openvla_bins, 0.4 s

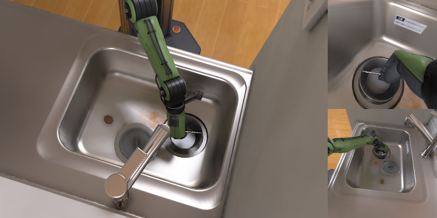R 78 87 1169, 28 26 92, -21 96 -21, 0, tips 14 41 124, 17 50 125, 6 45 63, -10 43 56. Camera 1134, 6 -38 -92

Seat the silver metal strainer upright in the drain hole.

127 139 155 127 126 126 0 128 128 128 128 128 128 128 128 128 128 128 128
